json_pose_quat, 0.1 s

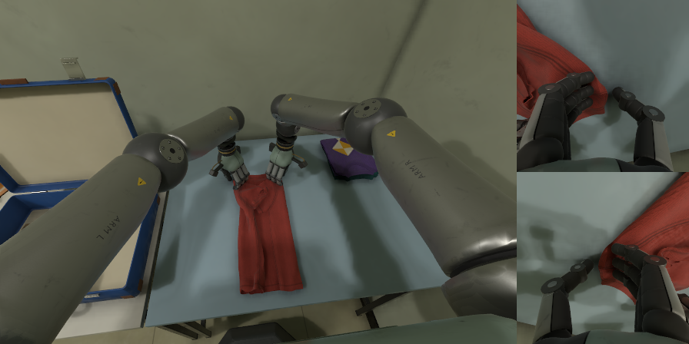R 664 -156 780, -7 6 -100, -71 70 9, 27, tips 0 -23 145, 23 21 147, 0 22 147, -23 22 147. L 665 19 780, -7 -6 -100, 68 73 -9, 27, tips 0 24 145, 23 -22 146, 0 -21 146, -23 -22 147. Base. Head -7 49. Camera 133 -10 1431, 65 -8 -75, -12 -99 0
{"right": {"position": [0.664, -0.156, 0.780], "rotation": [0.022, 0.384, -0.922, -0.041], "gripper": 0.027, "thumb": [0.000, -0.023, 0.145], "index": [0.023, 0.021, 0.147], "middle": [0.000, 0.022, 0.147], "ring": [-0.023, 0.022, 0.147]}, "left": {"position": [0.665, 0.019, 0.780], "rotation": [0.019, -0.368, -0.929, 0.040], "gripper": 0.027, "thumb": [0.000, 0.024, 0.145], "index": [0.023, -0.022, 0.146], "middle": [0.000, -0.021, 0.146], "ring": [-0.023, -0.022, 0.147]}, "base": [0.000, 0.000, 0.000], "head": [-0.120, 0.851]}

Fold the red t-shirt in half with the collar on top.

{"right": {"position": [0.664, -0.157, 0.779], "gripper": 0.028, "thumb": [0.000, -0.024, 0.145], "middle": [0.000, 0.021, 0.146]}, "left": {"position": [0.664, 0.018, 0.777], "rotation": [0.022, -0.368, -0.928, 0.042], "gripper": 0.028, "middle": [0.000, -0.022, 0.146], "ring": [-0.023, -0.023, 0.147]}, "head": [-0.119, 0.849]}
